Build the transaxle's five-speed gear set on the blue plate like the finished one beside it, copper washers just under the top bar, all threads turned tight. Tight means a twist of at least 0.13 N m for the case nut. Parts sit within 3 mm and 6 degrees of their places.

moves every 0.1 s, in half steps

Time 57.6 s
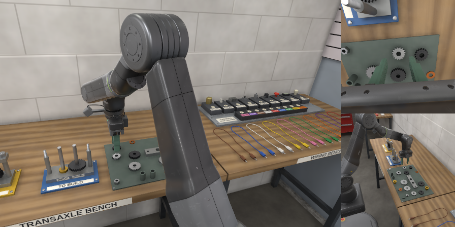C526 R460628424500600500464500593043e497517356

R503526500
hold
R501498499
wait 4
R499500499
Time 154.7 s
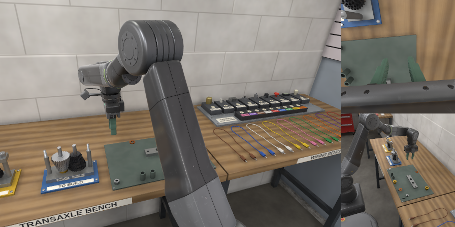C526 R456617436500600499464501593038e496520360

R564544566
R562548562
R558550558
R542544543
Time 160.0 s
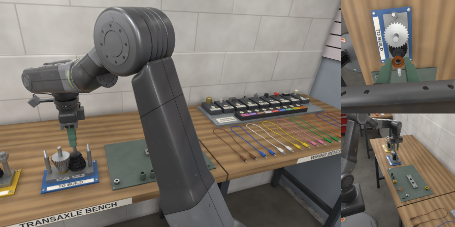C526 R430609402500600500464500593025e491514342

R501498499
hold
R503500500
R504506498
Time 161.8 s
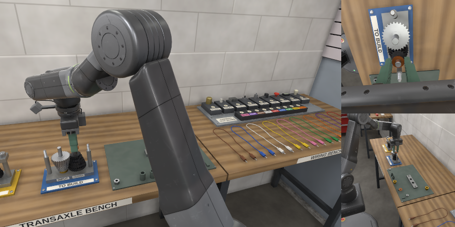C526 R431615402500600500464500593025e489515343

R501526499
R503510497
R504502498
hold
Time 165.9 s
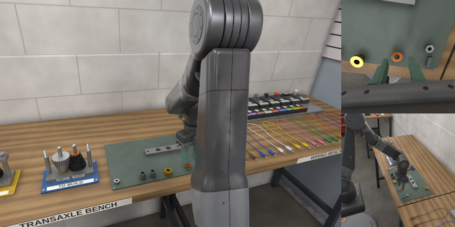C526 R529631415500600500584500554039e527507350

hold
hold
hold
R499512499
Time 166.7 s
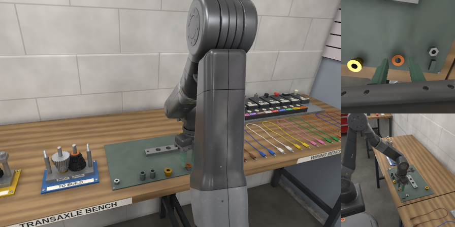C526 R528636415500600500584500554039e526508353

R500510497
R500506500
hold
hold
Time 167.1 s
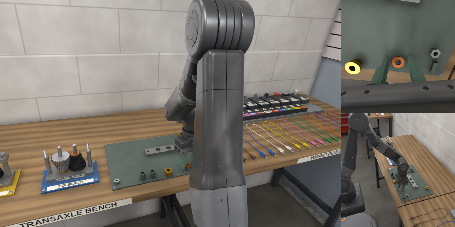C526 R528637415500600500584500554039e526509354

R500498497501500501461
hold
hold
hold
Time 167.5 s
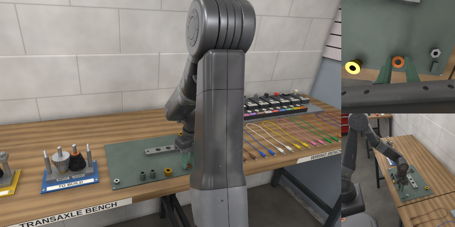C526 R528637415500600500584500554024e526509354

hold
hold
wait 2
R497482497
R491466498500496500500
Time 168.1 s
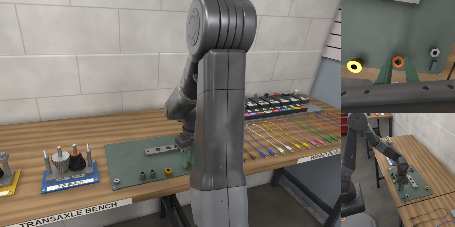C526 R528635415500600500584500554024e526508353

R469458493500486500500
R444458490500478500500
R421458485500470500500
R406460482500466500500
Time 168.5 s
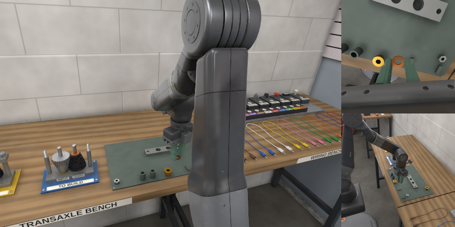C526 R515626413500600500573500569024e524506345

R397462482500464500500
R397466482499462501500
R397468482499462501500
R396470481500462500500
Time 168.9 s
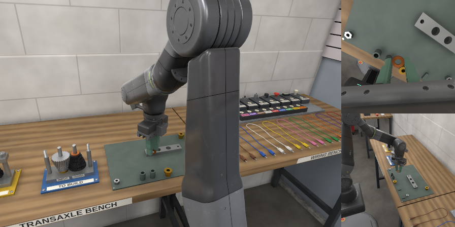C526 R492619409500600500551499586024e519505340

R394472482500464500500
R397474482499464501500
R397474482499462501500
R394474482500462503500
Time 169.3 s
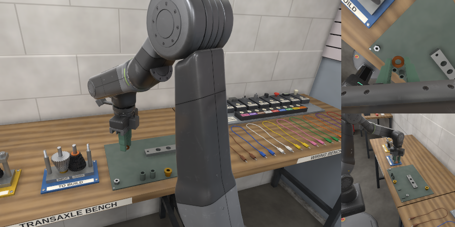C526 R469613405501600500525500597024e512506338

R394476482500462503500
R396478481500462500500
R394480482500462500500
R394482482499462501500
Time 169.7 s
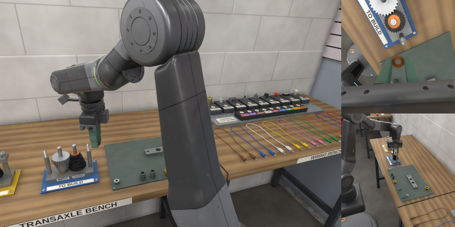C526 R446609402501600500496500600024e502509339

R394482482499462501500
R397484482501464501500
R407492483501468501500
R421500485499472501500
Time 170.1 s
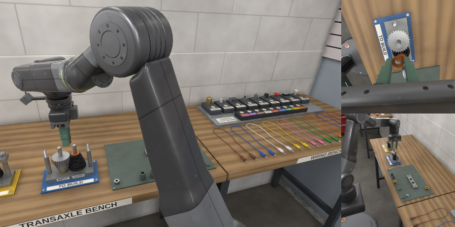C526 R425606398501600500471500596024e490514340

R451510491499482501500
R481516497501492501500
R499510499501496501500
hold
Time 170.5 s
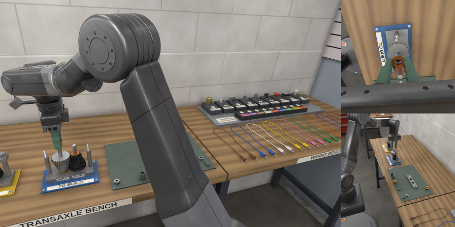C526 R420609397500600500464500593024e486517341

hold
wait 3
R506496500
hold
R504498498
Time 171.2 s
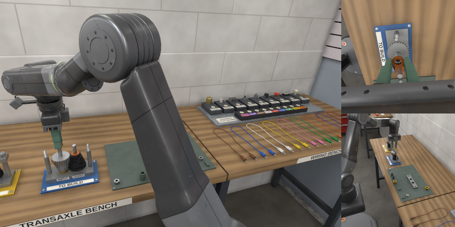C526 R420609397500600500464500593024e486517341

hold
hold
R504506498
R504514498
R503512500
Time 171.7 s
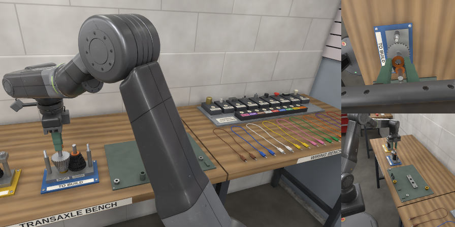C526 R420611397500600500464500593024e485517341

hold
hold
hold
R503518497
R501538499
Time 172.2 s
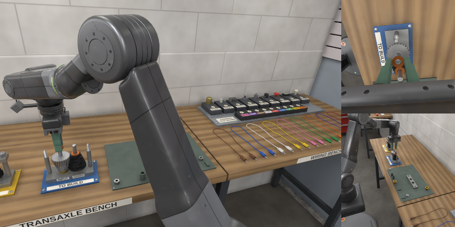C526 R420613397500600500464500593024e485517342

R503540500
R503526500
R504512498
hold
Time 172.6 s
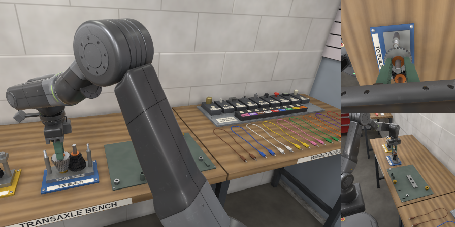C526 R420619397500600500464500593024e483519343

hold
hold
R503498500500500500512
hold
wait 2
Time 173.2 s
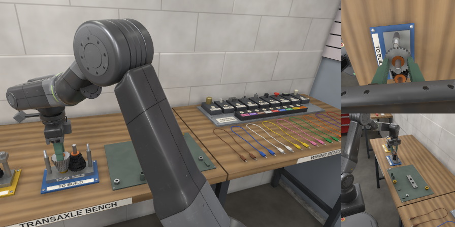C526 R420619398500600500464500593036e482519343

hold
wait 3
R504476498
R506454500
R519444506
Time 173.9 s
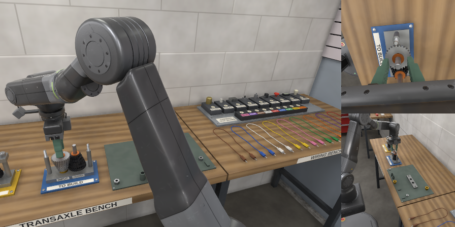C526 R420615398500600500464500593036e484518342

R535448515
R558458526
R577470535
R590486541
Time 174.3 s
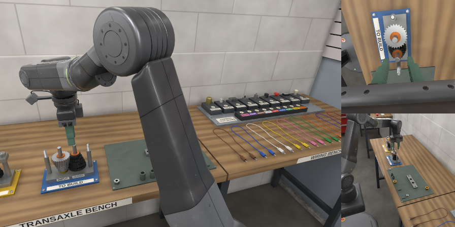C526 R431606403500600500464500593036e492514342

R595498544500500500510
R595508544
R595514544
R595520544
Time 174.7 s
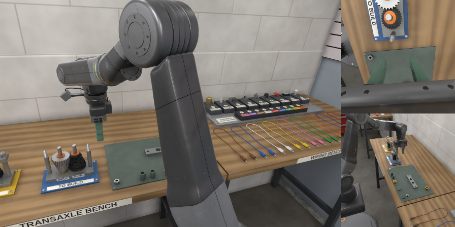C526 R451607413500600500464500593046e501511344

R595522544
R594526542
R594530542
R593532541
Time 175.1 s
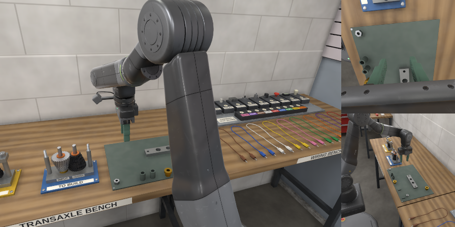C526 R472613422500600500464500593046e507511349

R591534542
R590536541
R588538540
R587542538
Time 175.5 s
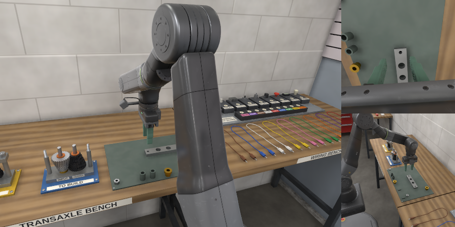C526 R491621432500600500464500593046e512512357

R581544536
R561540528
R539532517
R519518506
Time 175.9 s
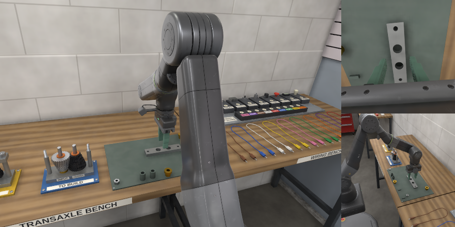C526 R504629438500600500464500593046e515516365

hold
hold
hold
hold
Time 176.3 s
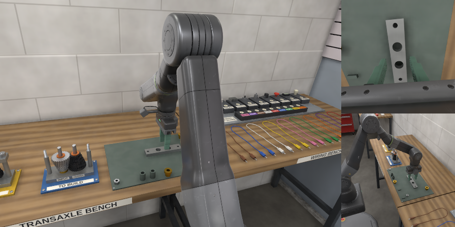C526 R505631438500600500464500593046e515516365

hold
R497500497
hold
hold
hold
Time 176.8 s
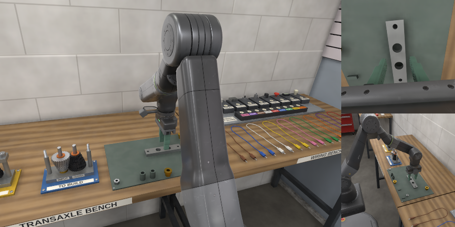C526 R505631438500600500464500593046e515516365

R499516499
R499532499
R499534499
R500526497
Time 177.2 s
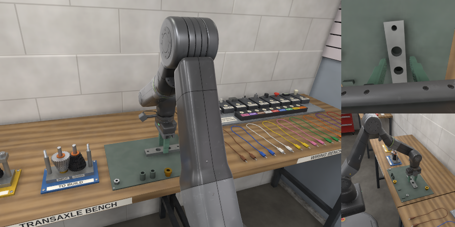C526 R504637439500600500464500593046e514518368

R501514496
hold
hold
R501498499500500500460
R499498499500500500460
